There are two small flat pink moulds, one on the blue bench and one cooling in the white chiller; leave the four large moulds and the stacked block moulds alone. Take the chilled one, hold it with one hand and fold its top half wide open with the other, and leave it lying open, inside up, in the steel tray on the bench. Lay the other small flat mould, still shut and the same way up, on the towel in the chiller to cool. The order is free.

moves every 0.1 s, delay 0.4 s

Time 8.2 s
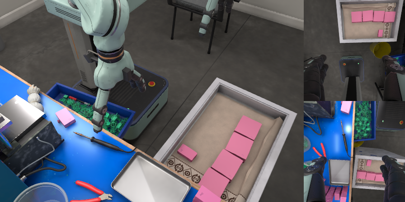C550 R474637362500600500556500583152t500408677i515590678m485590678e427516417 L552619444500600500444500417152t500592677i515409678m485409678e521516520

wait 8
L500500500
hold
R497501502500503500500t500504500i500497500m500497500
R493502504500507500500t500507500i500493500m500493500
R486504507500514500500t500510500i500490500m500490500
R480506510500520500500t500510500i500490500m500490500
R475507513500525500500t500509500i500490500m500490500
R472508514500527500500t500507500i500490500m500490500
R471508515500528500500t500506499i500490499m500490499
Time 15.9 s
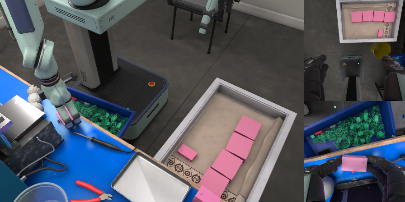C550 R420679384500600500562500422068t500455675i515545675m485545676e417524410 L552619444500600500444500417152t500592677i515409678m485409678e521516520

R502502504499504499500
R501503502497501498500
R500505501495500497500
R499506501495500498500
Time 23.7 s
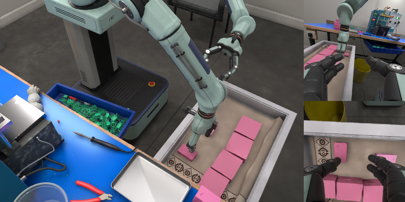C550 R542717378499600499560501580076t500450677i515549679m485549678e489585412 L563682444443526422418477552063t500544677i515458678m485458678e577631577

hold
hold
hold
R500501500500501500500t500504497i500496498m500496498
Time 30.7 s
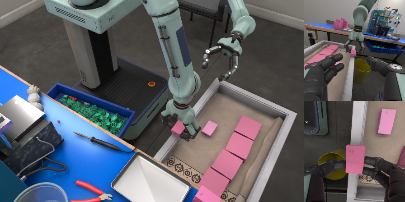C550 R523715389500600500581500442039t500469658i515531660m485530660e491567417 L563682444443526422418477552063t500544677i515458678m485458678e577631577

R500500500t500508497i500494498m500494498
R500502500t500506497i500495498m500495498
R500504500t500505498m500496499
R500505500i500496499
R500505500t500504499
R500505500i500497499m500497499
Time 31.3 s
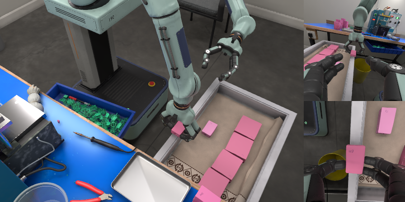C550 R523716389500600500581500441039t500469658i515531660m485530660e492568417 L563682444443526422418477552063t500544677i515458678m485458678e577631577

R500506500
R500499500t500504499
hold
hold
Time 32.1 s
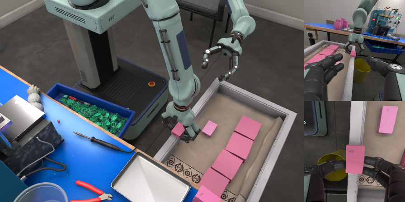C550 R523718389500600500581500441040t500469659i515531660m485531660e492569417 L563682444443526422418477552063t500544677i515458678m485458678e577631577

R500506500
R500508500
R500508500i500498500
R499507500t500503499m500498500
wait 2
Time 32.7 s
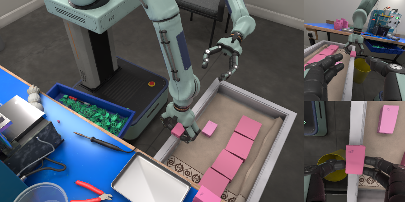C550 R524718389500600500581500441040t500469659i515531660m485531660e492570417 L563682444443526422418477552063t500544677i515458678m485458678e577631577

hold
hold
Rt500507499i500495499m500495499 L497501495
Rt500511497i500491497m500491497 L492503489
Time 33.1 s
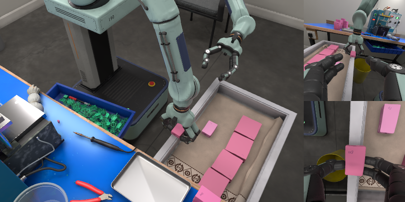C550 R524720389500600500581500441040t500469657i515531659m485530659e492571416 L563682444443526422418477552063t500544677i515458678m485458678e577631577

Rt500514495i500489496m500489496 L487506482
R500502500i500489496 L483508477
R500497500m500489497 L479510471
R500489500t500513496 L476511467
R500478500 L474511465
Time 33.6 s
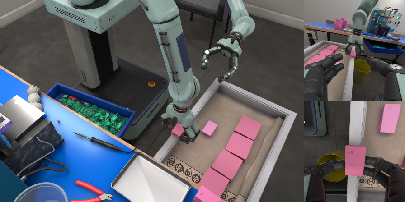C550 R524720389500600500581500441039t500469657i515530659m485530659e492572416 L562682442443525422418477552063t500544677i515458678m485458678e577632575

R500468500 L474511466
R500465500 L474511466
R500466500 L474511466
R500473500 L474512465
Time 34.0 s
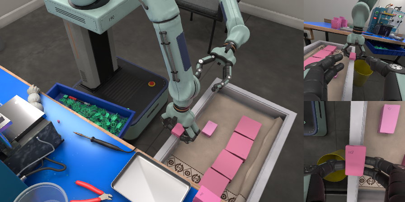C550 R523718389500600500581500441038t500470657i515530659m485530659e492570417 L553686431443525422418476553063t500544677i515458678m485458678e574635565

R500481500 L475511466e484502465
R500490500 L479510471e486498469
L484508477
L488506483
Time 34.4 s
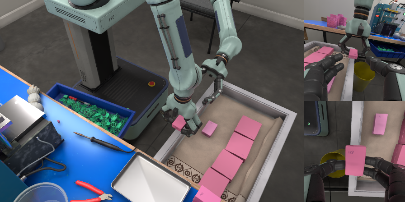C550 R523705389500600500581500441038t500470658i515530659m485530660e490558418 L543691416442525422418476553063t500544677i515458678m485458678e568639551

L490504487
L493503490e495497489
L496502493e497496491
Le499497495
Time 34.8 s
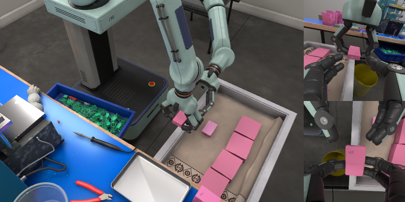C550 R523699389500600500581500441038t500470658i515530659m485530660e489554419 L534695405443525422418476553063t500544677i515458678m485458678e561639538

L499500499
hold
hold
hold
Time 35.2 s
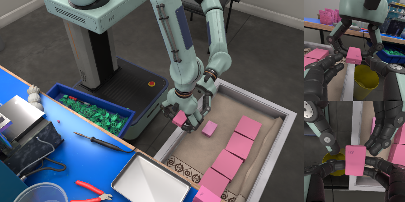C550 R524700389500600500581500441038t500470658i515530659m485530660e489554419 L530696400443525422418477552063t500544677i515458678m485458678e558639533

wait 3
Lt500497501i500502501
hold
Lt500496501
Lt500495500i500503500
Lt500495500i500504500
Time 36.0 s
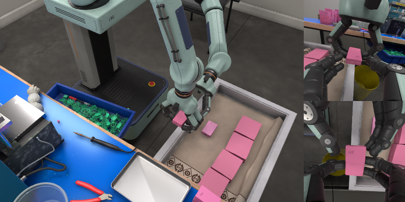C550 R524700389500600500581500441038t500470658i515530659m485530660e489554419 L530696399443526422418477552063t500544677i515458678m485458678e558639532

Lt500495500
Lt500495500i500503500
Lt500495500i500503500
Rm500488495 Lt500495500i500503500
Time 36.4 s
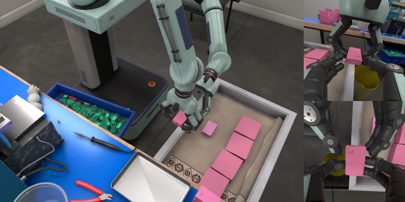C550 R523700389500600500581500441038t500470658i515530659m485530660e489554419 L530696399443526422418477552057t500538677i515460679m485458678e558639532

Lt500495500i500503500
Lt500495499i500503500
Lt500494499i500503500
Lt500493498i500503500
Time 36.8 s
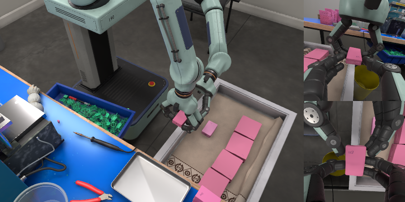C550 R524700389500600500581500441038t500470658i515530659m485530660e489554419 L530696399443526422418477552049t500532677i515464679m485458678e558639532

Lt500493498i500504500
L501500500t500493498
hold
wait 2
L501499500
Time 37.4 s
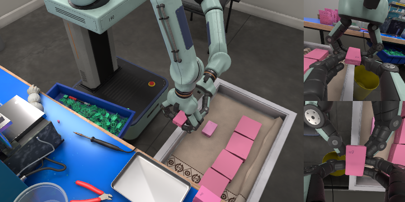C550 R524700389500600500581500441038t500470658i515531660m485530659e489554419 L530696400443526422418477552043t500528677i515467680m485458678e558639532

L502497501
L503495503
L504494504
L505494506
L506496507
L507497508
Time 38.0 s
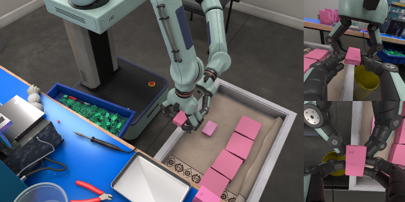C550 R524700389500600500581500441038t500470658i515531660m485530659e489554419 L530696400443526422418477552043t500527677i515466680m485458678e559638533

L507499508
L507502508
L506504507
L505506505
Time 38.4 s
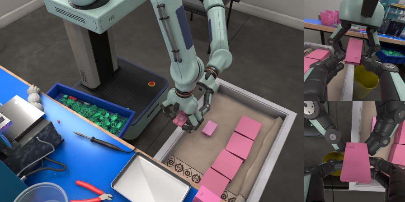C550 R524700389500600500581500441038t500470658i515531660m485530659e489554419 L531694402443526422418477552043t500527677i515466680m485458678e561637535

L503508504
L503509503
L502509501
L500508499
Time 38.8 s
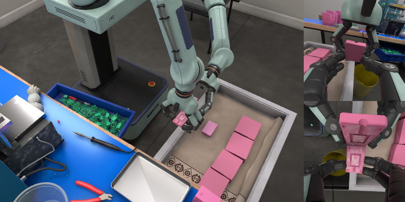C550 R524700389499600500581500441038t500470658i515531660m485530659e489554419 L534695405443526422418477552043t500527677i515466680m485458678e563637538

L499508498
L499506497
L499504498
hold
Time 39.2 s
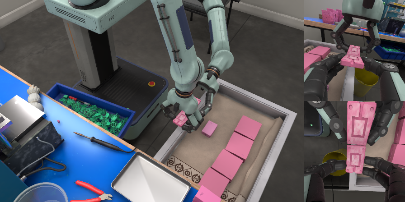C550 R524700389499600500581500441038t500470658i515531660m485530659e489554419 L534699405443525422418477552043t500527677i515466680m485458678e561639538

hold
hold
Lt500499500i500502500
Ri500487495 Lt500501500i500501500
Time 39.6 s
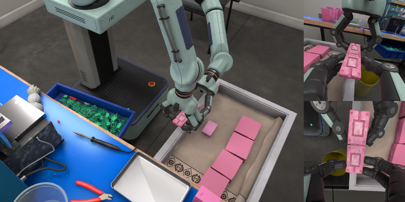C550 R524700389499600500581500441038t500470658i515531660m485530659e489554419 L534701405443525422418477552042t500527677i515466680m485458678e559641536

Li500499500m500499500
hold
Lt500500499i500498500m500498500
Li500498500m500498500
Lt500505500i500494500m500494500
Lt500512500i500493499m500492500
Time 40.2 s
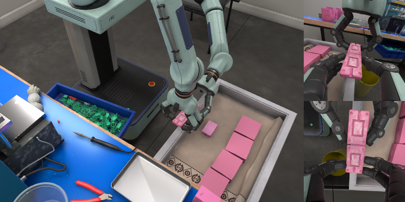C550 R524700389499600500581500441038t500470658i515531660m485530659e489554419 L534701405443525422418477552045t500529677i515466680m485458678e559641536

Lt500519500i500492499m500489500
Lt500513500i500494499m500492500
Lt500506500i500497499m500496500
Li500499499m500500499
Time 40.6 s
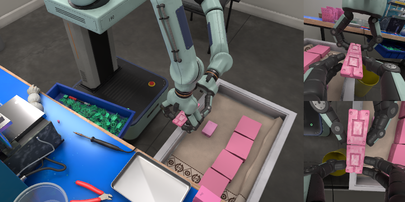C550 R524700389500600500581500441038t500470658i515530660m485530659e489554419 L534701405443526422418477552049t500531677i515463680m485456678e559641536

Lt500499500m500502500
Lm500503500
Lm500503500
Lm500503500
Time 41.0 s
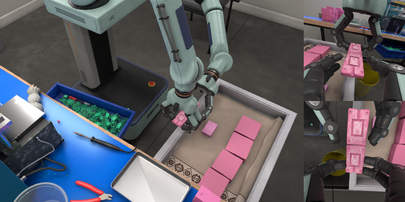C550 R524700389500600500581500441038t500470658i515530660m485530659e489554419 L534701405443526422418477552073t500546677i515456678m485447678e559641536

Lm500503500
Lm500503500
Rm500489497 L502499503m500503500
L507499509m500503500
R499496498500501499500 L514498519m500503500
R497489495500503499500 L521498528m500503500
R493479490500506500500 L526497536m500503500
R491469485500509500500 L529496541
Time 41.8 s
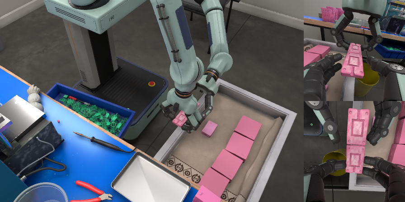C550 R524700389500600500581500441038t500470658i515530660m485530659e489554419 L534701405443526422418477552070t500546677i515456678m485451678e559641536

R489461480500511500500 L529496541
R487456477500513500500 L527496538
R484456475501514500500 L523497532
R483460471501515500500 L517498524
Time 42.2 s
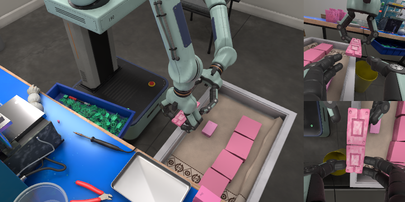C550 R522695387500600500578500438038t500470658i515530660m485530659e487551419 L542700415444526422418477552068t500546677i515456678m485455678e566639546

R481470468500519501500 L510499514
R481480467500523501500 L504500506
R480489466501526500500
R479495464500527500500
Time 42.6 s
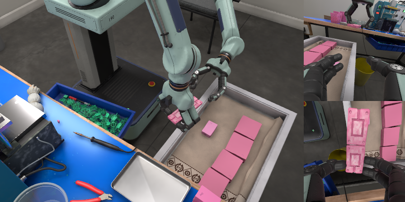C550 R517678378501600500566499425038t500470658i515530660m485530659e479539419 L553699431444526421418477552068t500546677i515456678m485456678e572636560

R477499462500527500500
R478499462500527500500
R477498462500527500500
R477499462499527500500
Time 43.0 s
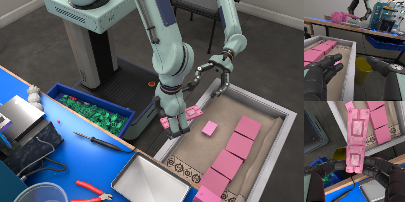C550 R509669365500600500540500408038t500470658i515530660m485530659e474537417 L556698435443526422418477552068t500546677i515456678m485456678e573636563

R478499463499527500500
R479500464500527500500
R481502467500526500500
R483507471499523500500
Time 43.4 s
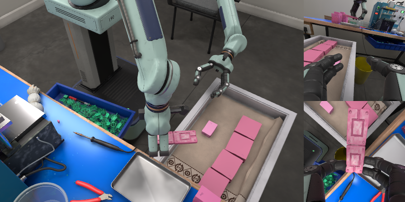C550 R499668349500600501501501400038t500470658i515530660m485530659e471543412 L556698435443526422418477552068t500546677i515456678m485456678e573636563

R487514478499518500500
R492521487499512499500
R496522494499507499500
R499518498499504500500
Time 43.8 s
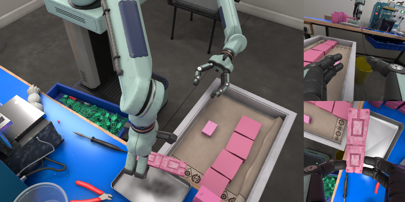C550 R491668334500600501463501407038t500470658i515530660m485530659e469552406 L556698435443526422418477552068t500546677i515456678m485456678e573636563

R501511500
hold
hold
hold
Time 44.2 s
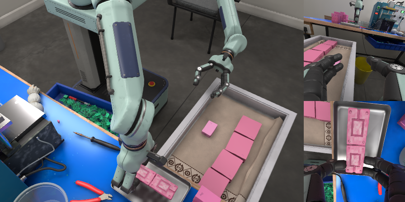C550 R487676328500600500445500416038t500470658i515530660m485530659e468561402 L556698435443526422418477552068t500546677i515456678m485456678e573636562

hold
Rt500507503i500508499m500508499
Rt500510503i500510504m500509504
Ri500502504m500501504
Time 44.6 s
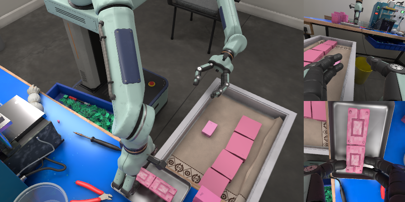C550 R487679328500600500444500417038t500470658i515530660m485530659e469563401 L556698435443526422418477552068t500546677i515456678m485456678e573636562

Rt500507501i500494503m500494503
Rt500506500i500494503m500494503
Rt500506500i500494503m500494503
Ri500494503m500494503
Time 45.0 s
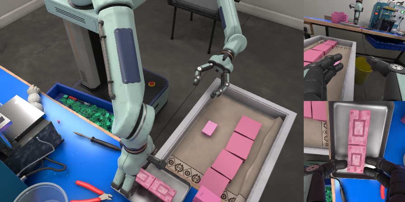C550 R487679328500600500444500417041t500473661i515537661m485537660e469563401 L556698435443526422418477552068t500546677i515456678m485456678e573636562

hold
hold
hold
hold
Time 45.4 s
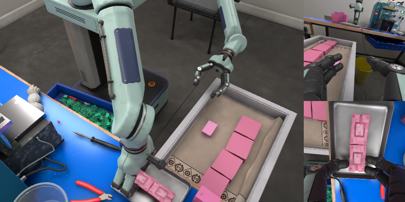C550 R487679328500600500444500417040t500476664i515538667m485538666e469563401 L556698435443526422418477552068t500546677i515456678m485456678e573636562

hold
hold
Rt500490504i500511502m500511502
Rt500483506i500507503m500506503
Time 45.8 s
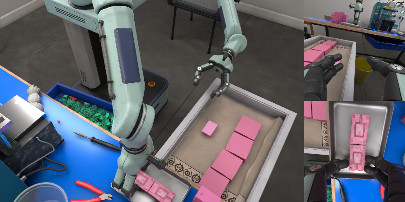C550 R487679328500600500444500417039t500476665i515537669m485537669e469563401 L556698435443526422418477552068t500546677i515456678m485456678e573636562

Rt500479507m500504503
Rt500493503i500499503m500498503
Rt500503501i500497503m500496503
Rt500510500i500497503m500498503
